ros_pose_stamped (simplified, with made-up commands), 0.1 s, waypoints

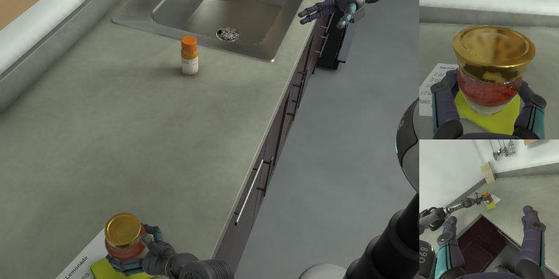R 304 -157 290, 51 84 -19, 75 -55 -36, 83, tips 0 -50 96, 8 49 97, -8 49 97. L 491 292 80, 91 -19 -36, -20 -98 0, 61, tips 0 37 96, 8 -36 97, -8 -36 97. Camera 246 535 718, 25 -61 -76, -92 -38 0
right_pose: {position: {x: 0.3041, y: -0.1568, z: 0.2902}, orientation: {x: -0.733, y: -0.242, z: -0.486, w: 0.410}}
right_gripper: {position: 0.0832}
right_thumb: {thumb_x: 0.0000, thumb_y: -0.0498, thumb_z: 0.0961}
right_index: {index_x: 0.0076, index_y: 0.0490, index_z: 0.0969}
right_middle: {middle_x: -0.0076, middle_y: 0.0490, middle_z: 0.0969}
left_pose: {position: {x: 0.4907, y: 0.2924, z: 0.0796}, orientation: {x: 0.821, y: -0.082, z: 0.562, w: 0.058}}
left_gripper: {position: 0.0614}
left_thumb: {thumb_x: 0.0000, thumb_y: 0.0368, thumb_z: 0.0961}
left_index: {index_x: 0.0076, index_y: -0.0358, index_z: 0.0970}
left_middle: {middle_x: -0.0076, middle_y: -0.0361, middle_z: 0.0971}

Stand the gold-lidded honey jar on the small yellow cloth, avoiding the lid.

right_pose: {position: {x: 0.3036, y: -0.1572, z: 0.2906}, orientation: {x: -0.733, y: -0.242, z: -0.487, w: 0.410}}
left_pose: {position: {x: 0.4886, y: 0.2972, z: 0.0502}, orientation: {x: 0.821, y: -0.082, z: 0.561, w: 0.057}}
left_gripper: {position: 0.0466}
left_thumb: {thumb_x: 0.0000, thumb_y: 0.0023, thumb_z: 0.0884}
left_index: {index_x: 0.0076, index_y: -0.0076, index_z: 0.0931}
left_middle: {middle_x: -0.0076, middle_y: -0.0069, middle_z: 0.0931}
